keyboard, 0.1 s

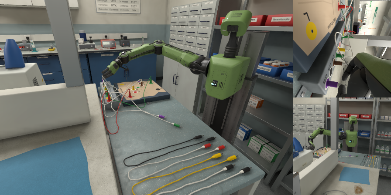R -296 331 949, -82 54 -19, 16 -10 -98, 4, tips 17 33 106, 18 61 108, 7 44 70, -10 40 64. Base. Camera 411, 0 45 89, 100 -1 0

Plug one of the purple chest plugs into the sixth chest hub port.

> d8 r7 s3 k1 q2 l3 z2 middle 0 0 1
